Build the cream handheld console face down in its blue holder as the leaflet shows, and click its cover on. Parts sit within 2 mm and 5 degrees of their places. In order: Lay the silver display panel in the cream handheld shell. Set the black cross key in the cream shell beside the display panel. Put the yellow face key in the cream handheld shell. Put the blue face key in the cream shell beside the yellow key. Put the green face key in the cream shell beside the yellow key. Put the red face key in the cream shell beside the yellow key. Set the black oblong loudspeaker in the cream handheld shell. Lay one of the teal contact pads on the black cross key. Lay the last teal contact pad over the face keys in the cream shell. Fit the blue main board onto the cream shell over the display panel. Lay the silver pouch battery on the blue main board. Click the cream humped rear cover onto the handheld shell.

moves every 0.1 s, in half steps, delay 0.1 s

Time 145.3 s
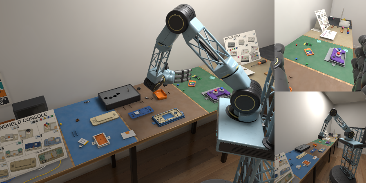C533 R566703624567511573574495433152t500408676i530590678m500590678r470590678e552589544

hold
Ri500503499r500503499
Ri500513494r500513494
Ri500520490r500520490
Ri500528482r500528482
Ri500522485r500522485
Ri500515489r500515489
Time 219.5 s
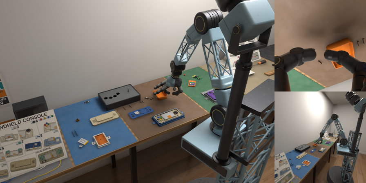C533 R560761643490597520401487510015t500480658i530622659m500518660r470624657e592601566

R549502615512488494500
R551500616513488495500e517528553
R550500613513488495500
R550500613513490495500
R551500615513490495500
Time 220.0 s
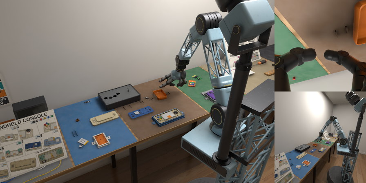C533 R574761676492595529400492497015t500480658i530622659m500518660r470624657e598610584

R549500615513490495500
R550500613512490493500
R549500615506490492500
R547500614497490492500
R544502603488492492500e518564569
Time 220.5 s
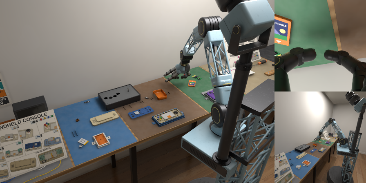C533 R586761704494593536401498488015t500480658i530622659m500518660r470624657e604618596

R539500590479492492500e511570570
R533500580477494493500
R527500568478496496500
R522502555479498497500
R519500549479496497500
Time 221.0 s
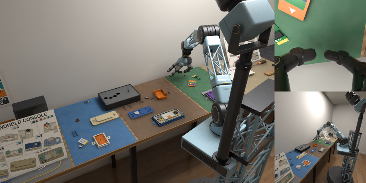C533 R595761727497598518402501481015t500480658i530622659m500518660r470624657e608637614

R517502548479496497500
R519508549481498498500
R519522544487498498500
R516534536494498499500
R509526522
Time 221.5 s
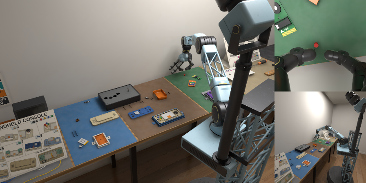C533 R600763739499600501402500478015t500480658i530622659m500518660r470624657e610661628

hold
hold
hold
R499526497
R500546496501500498500
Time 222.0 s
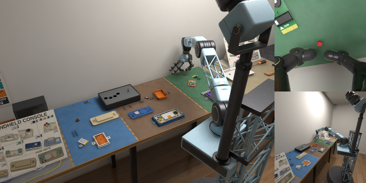C533 R601766742500600500403500478015t500480658i530622659m500518660r470624657e610667631

R500548496
R500530500
R503514499
hold
R500500500
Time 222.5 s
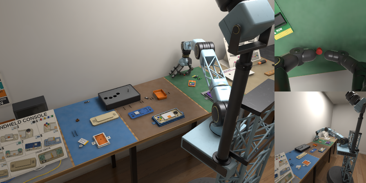C533 R602775741500600500402500478015t500480658i530622659m500518660r470624657e610670632

hold
Rt500503500i500503498m500498500
Rt500506500m500495500
hold
Rt500505500m500495500
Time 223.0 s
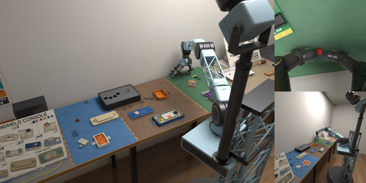C533 R602775741500600501402500478009t500483658i530624658m500515660r470624657e610670632

Rt500504500m500495500
Rt500499499i500499501m500498499r500499501
Rt500500498i500494505m500497497r500494505
R500498500t500502498i500493506m500495497r500493506
R500492500i500492506r500492506
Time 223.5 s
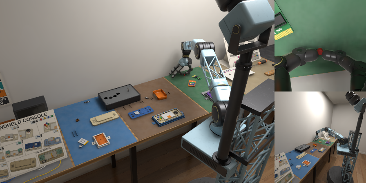C533 R602775741500600501402500478006t500484658i530622659m500513660r470622659e610670632

R500484500i500493506m500496499r500492506
R500478500i500493505r500493505
R500470500
R500464500
R500474500
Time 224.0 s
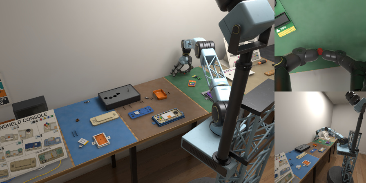C533 R602770741500600501403500478006t500484658i530611667m500513661r470612667e610668631

hold
hold
R498500499
hold
R499498497
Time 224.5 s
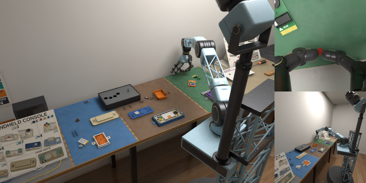C533 R601767741500600501403500478006t500484658i530611667m500513661r470612667e610666630

hold
R500498500
hold
hold
hold
R492474480502500501500
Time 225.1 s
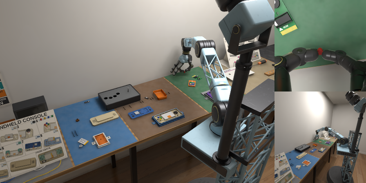C533 R601767741500600501403500478006t500484658i530611667m500513661r470612667e610666630

R484452464506500501500
R480446455513498502500
R480462455519498502500
R481472456523500502500
R481466453523500502500
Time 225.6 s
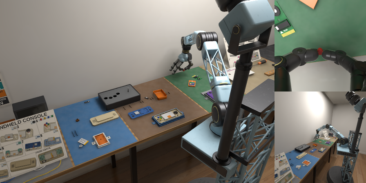C533 R598759733499600509403501477006t500484658i530611667m500513661r470611667e609647621

R478470445525500503500
R471482435524500505500
R468488424526500506500
R462490413523498507500
R455496399517498506500
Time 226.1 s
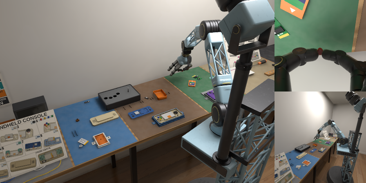C533 R591753718496595532402503478006t500484658i530611667m500513661r470611667e608623602

R448498386509498504500
R447498384500500504500
R448498386492500503500e477460438
R449500389489500504500e477466442
R447500388488498503500e479468443
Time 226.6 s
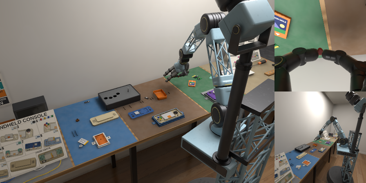C533 R579752690492592539403500478006t500484658i530611667m500513661r470611667e603608583

R447498388488498503500e482470445
R447498388488498503500e485472444
R445500387488500501500t500502499i500499501m500495497r500499501e487474445
R445500387490500502500e487476445
R447500388490498502500e488478446
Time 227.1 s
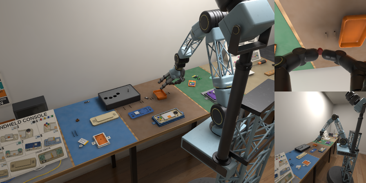C533 R566752660489595530403496477006t500484658i530611667m500513661r470611667e598600568

R447500388489498504500e490480446
R447498388489500504500e492480447
R447498388490500502500
R447498388488498501500
R447500388487498500500
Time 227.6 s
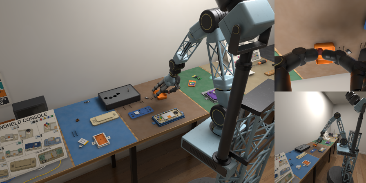C533 R551752627487597522403492477006t500484658i530610668m500513660r470611668e595593550

R447500388486500498500
R445502387485500495500
R445504389483500494500
R447518393480500490500
R448538400478498485500
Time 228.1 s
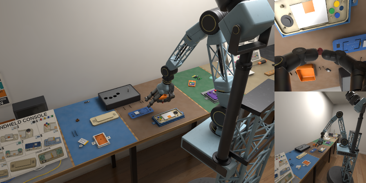C533 R538753597490599510403493478006t500484658i530610668m500513660r470611668e591592541

R457556419483498485500
R472566447
R488552470496500498500
R494526488
hold
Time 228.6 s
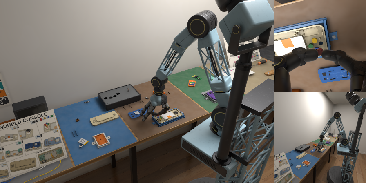C533 R530766581499600501403499477006t500484658i530610668m500513660r470611668e577597546

hold
hold
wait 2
R502500501
R502502501
hold
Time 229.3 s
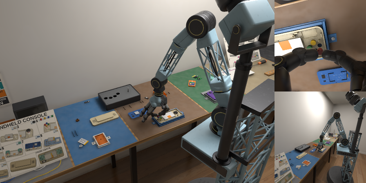C533 R530766581499600501403499477006t500484658i530610668m500513660r470611668e578597546

hold
hold
R501514503497502496500
R498526504497502492500
R498528504
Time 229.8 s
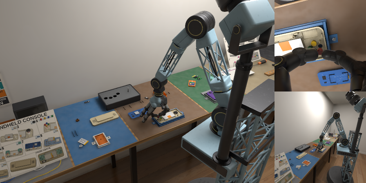C533 R530769581501600500402501478006t500484658i530610668m500513660r470611668e574599548

R498518499
R503508499
hold
hold
R500500500
hold
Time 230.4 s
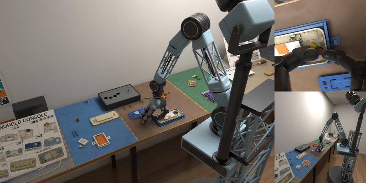C533 R530772581502600500402502478006t500484658i530610668m500513660r470611668e572601549

hold
R498502499
hold
R500504500
hold
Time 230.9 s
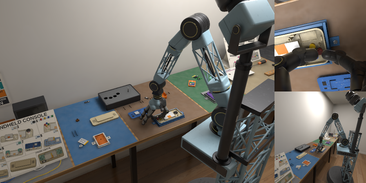C533 R530772581502600500402502478006t500484658i530610668m500513660r470611668e571601550

hold
R500502500
hold
hold
hold
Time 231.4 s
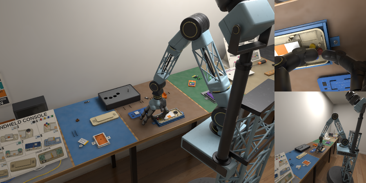C533 R530773581502600500402502478006t500484658i530610668m500513660r470611668e571601550

hold
Rt500501499m500498499
Rt500501500m500499500
Rt500499500m500501500
hold
Rt500498500m500502500
hold
R500498500m500503501
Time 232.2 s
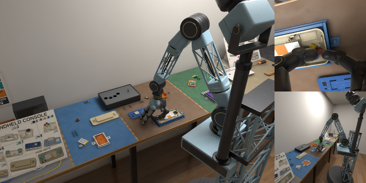C533 R530773581502600500402502478007t500483659i530610668m500513660r470611668e571601550

R500494500
R500488500
R500478500i500506496r500506496
R500466500i500510493r500510493
R500456500i500511491r500511492
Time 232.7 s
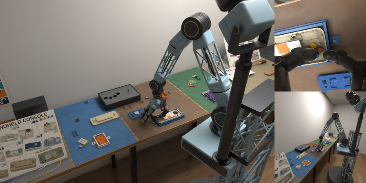C533 R530770581502600500402502478011t500482659i530611668m500516660r470612667e573600549

R500462500t500501500i500508493r500508493
R500480500i500505496
Rr500503497
Rr500502498
Ri500505496
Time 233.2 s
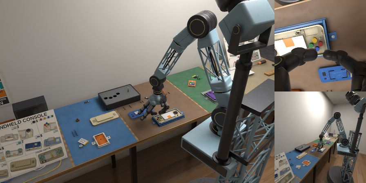C533 R530763581502600500402502478010t500482658i530621660m500516660r470623658e578597545

R498496513501508503500t500497500m500503500
R493488537505520509500i500502498
R487488565510536516500
R483494587516552523500
R480500597514566522500
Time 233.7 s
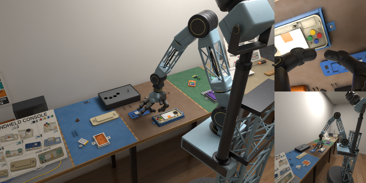C533 R528761588496600503400497492015t500480658i530624657m500518660r470624657e580596545

R481502600507572519500
R479502599503574517500t500500499
R479502594498574517500
R478502592497574516500
R480502592497574516500
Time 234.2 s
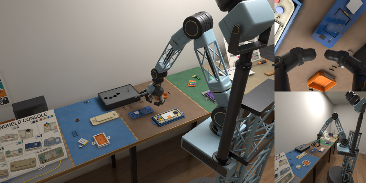C533 R522762616485598514421480557016t500480658i530624657m500519660r470624657e573602553

R478502592495574511500
R479500594488574506500e433542519
R476502597481568498500e422556529
R475502599476562491500e429568555
R479510590476554486500e446572572
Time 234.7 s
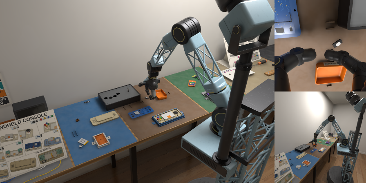C533 R516762638489599512468485594016t500480658i530624657m500519660r470624657e560610559

R485526568482542487500e457568566
R491536542490526493500e467554546
R496522518496512498500
R500506504
hold
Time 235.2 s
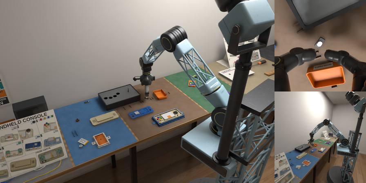C533 R513767653500600499500501600016t500480658i530624657m500519660r470624657e549625572

hold
R499526497503500499500
R497548496503502499500
R497552496
R500534500
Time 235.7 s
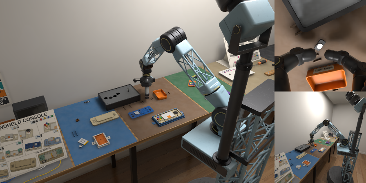C533 R512772652500600500500500600016t500480658i530624657m500519660r470624657e547628573

R503516499
hold
hold
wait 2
R498498499t500501500m500498499
Rt500505500m500495499
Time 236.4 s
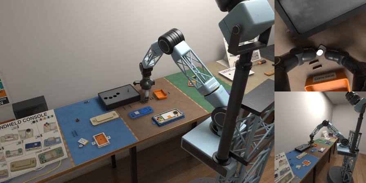C533 R512777653500600501501499600016t500480658i530624657m500519660r470624657e546630575

Rm500495500
Rm500495500
Rt500504500m500495500
Rt500499500m500499500
Rt500500499i500497502m500497498r500497502
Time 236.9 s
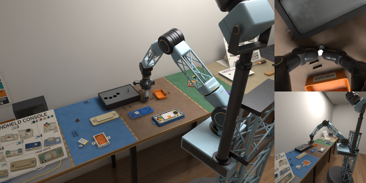C533 R512776652500600501501499600007t500484658i530624657m500514661r470624657e546630574

Ri500494505r500494505
Rt500502499i500493506m500496498r500493506
Ri500493505
R499496502i500492506r500494505
R499492502r500493505
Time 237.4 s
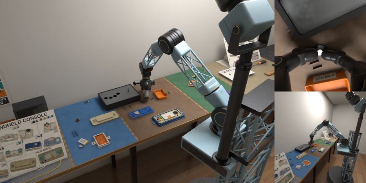C533 R512776653500600500501500600005t500484658i530615665m500512660r470617663e546630574

R500486500i500496503
R500478500
R500470500
R500466500
R500476500
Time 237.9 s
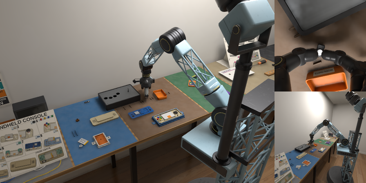C533 R512771653500600501501499600005t500484658i530611667m500512660r470612667e547627573

hold
hold
R500500500
R502494496
R507476481505496504500
